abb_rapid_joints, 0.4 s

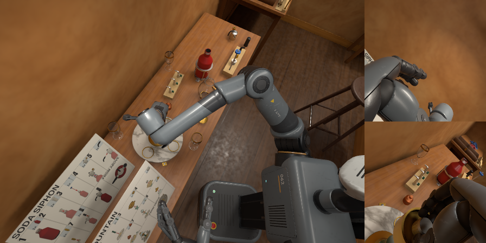R joints 125 53 -128 90 109 -94 141, 608 -290 250, -1 0 -100, -18 -98 0, 26, tips 17 25 123, 25 68 125, 6 66 125, -14 43 56. L joints 31 49 7 130 -114 49 -77, 476 55 496, 20 -98 7, -98 -20 -2, 96, tips 17 13 122, 29 -106 123, 6 -107 125, -18 -107 121. Torso joints 606. Base. Camera 537 85 1012, -5 -44 -90, -99 -10 10
T_ROB_R: MoveAbsJ [125.0,52.8,-127.9,90.1,108.6,-94.0,141.5], vmax, fine, tool0;
T_ROB_R: g_MoveTo 25.7;
T_ROB_R: Set_thumb [16.6,25.0,123.5];
T_ROB_R: Set_index [25.4,68.3,124.9];
T_ROB_R: Set_middle [5.6,66.1,124.9];
T_ROB_R: Set_ring [-13.5,42.6,56.3];
T_ROB_L: MoveAbsJ [31.0,49.1,6.8,129.9,-113.7,49.3,-76.6], vmax, fine, tool0;
T_ROB_L: g_MoveTo 96.0;
T_ROB_L: Set_thumb [16.8,12.6,122.0];
T_ROB_L: Set_index [29.1,-106.0,123.5];
T_ROB_L: Set_middle [5.6,-106.9,124.6];
T_ROB_L: Set_ring [-18.0,-107.0,121.0];
Set_torso [605.5];
Set_base [0.0,0.0,0.0];

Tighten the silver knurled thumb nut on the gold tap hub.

T_ROB_R: MoveAbsJ [125.3,74.3,-124.5,113.5,79.7,-74.8,108.4], vmax, fine, tool0;
T_ROB_R: g_MoveTo 28.1;
T_ROB_R: Set_thumb [16.6,24.7,123.5];
T_ROB_R: Set_index [25.2,68.5,124.9];
T_ROB_R: Set_middle [5.6,68.4,124.6];
T_ROB_R: Set_ring [-13.5,41.1,61.3];
T_ROB_L: MoveAbsJ [30.9,49.1,6.8,129.9,-113.6,49.3,-76.6], vmax, fine, tool0;
Set_base [-0.1,0.0,0.0];
